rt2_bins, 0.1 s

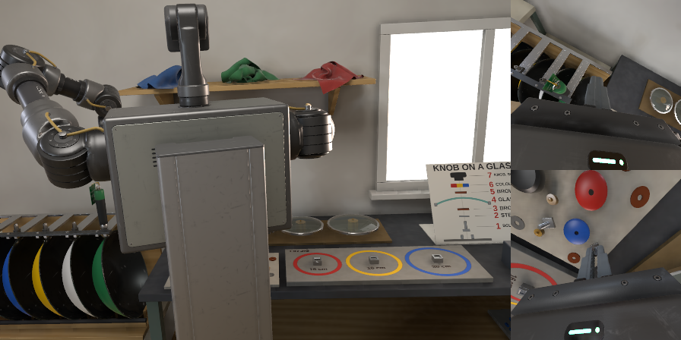R 486 -229 839, 0 0 -100, 84 54 0, 7. L 633 200 1169, 71 0 -71, 0 -100 0, 0. Base. Camera -852 98 1497, 94 -23 -26, -25 -97 -5

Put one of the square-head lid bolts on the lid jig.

0 128 128 128 128 128 128 255 128 128 128 128 128 128 254 128 128 128
